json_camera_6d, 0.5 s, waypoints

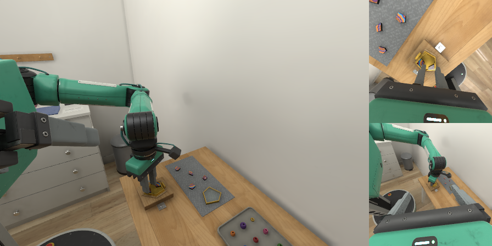R -167 33 194, 9 15 98, 96 -28 -4, 110. L -109 193 521, 0 89 45, -46 40 -79, 25. Camera 453, 0 -89 -45
{"right": {"position": [-0.167, 0.033, 0.194], "rotation": [-0.269, -0.948, 0.171, 0.959, -0.280, -0.043], "gripper": 0.110}, "left": {"position": [-0.109, 0.193, 0.521], "rotation": [0.889, 0.204, -0.411, -0.459, 0.404, -0.792], "gripper": 0.025}}

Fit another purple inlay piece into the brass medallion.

{"right": {"position": [-0.167, 0.033, 0.194], "rotation": [-0.270, -0.947, 0.172, 0.959, -0.281, -0.043], "gripper": 0.110}, "left": {"position": [-0.015, 0.154, 0.577], "rotation": [0.874, 0.214, -0.436, -0.486, 0.394, -0.780], "gripper": 0.022}}
